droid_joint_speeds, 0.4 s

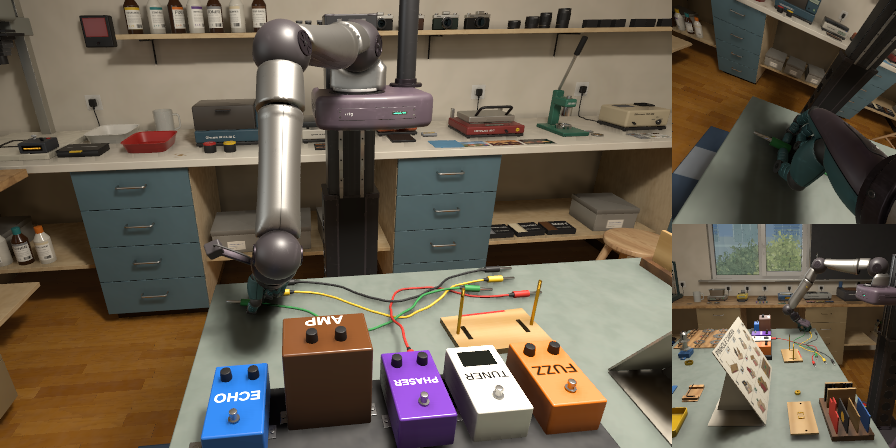R joints 30 90 15 59 138 -77 14, 401 -260 -2, -9 -30 -95, -99 10 6, 0, tips 18 35 106, 19 57 108, 6 44 67, -10 40 59, -21 40 53. Torso joints 907. Base. Camera 1133 -158 499, -91 8 -41, 10 100 -1

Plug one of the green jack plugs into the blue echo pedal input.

[-0.04, -0.35, -0.04, 0.46, -0.13, 0.25, 0.01, 1.00, 0.000, 0.000, 0.000, 0.001, -0.003, -0.003, 0.000, 0.000, -0.008, 0.000, 0.002, -0.004, -0.001, 0.003, -0.006, 0.000, 0.000, 0.000, 0.000]
